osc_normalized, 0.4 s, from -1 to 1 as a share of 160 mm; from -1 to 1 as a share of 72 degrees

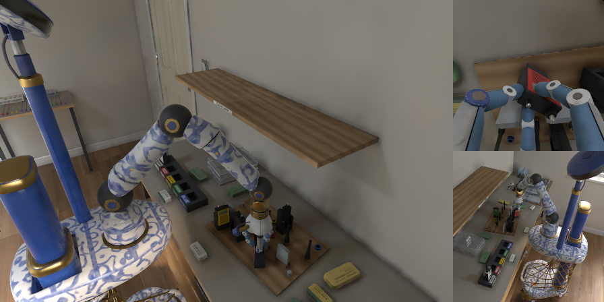R 443 -275 120, 0 -1 -100, 50 86 -1, 21, tips 0 -16 145, 16 9 146, -18 10 146. Base. Camera 15 -806 915, 43 74 -51, 86 -52 -2

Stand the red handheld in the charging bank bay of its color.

[-0.002, 0.006, 0.119, 0.000, 0.000, 0.000, 0.93, 0.000, 0.013, -0.004, -0.011, -0.002, -0.006, 0.006, -0.005, -0.006, 0.000, 0.000, 0.000]
